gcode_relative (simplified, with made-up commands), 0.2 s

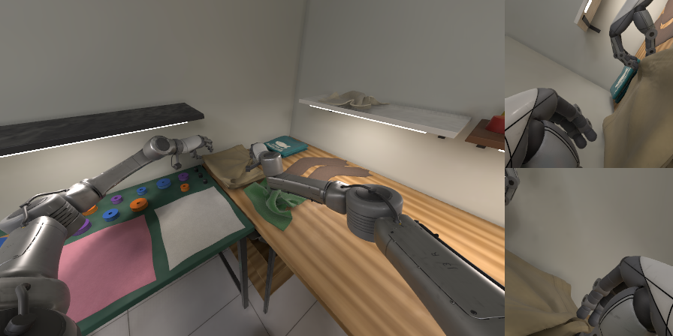R 855 209 72, 54 29 -79, 69 38 61, 15, tips 16 35 134, 25 65 136, 6 67 135, -11 67 131. L 787 439 106, 64 4 -77, -63 60 -49, 45, tips 13 -20 134, 25 -81 135, 7 -81 136, -11 -82 131. Base. Head 15 33. Camera 142 26 497, 81 22 -55, 26 -97 0

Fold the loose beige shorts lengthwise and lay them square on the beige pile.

T1 G91 G1 X-3.0 Y-0.7 Z0.6 A0.0 B0.0 C0.0 S0.0
T1 M100 (thumb) 3.2 28.1 -10.2
T1 M100 (index) -1.2 -15.6 -5.2
T1 M100 (middle) 0.0 -9.3 -2.3
T1 M100 (ring) 0.0 -4.7 0.0
T2 G91 G1 X0.0 Y0.0 Z0.0 A0.0 B0.0 C0.0 S45.1
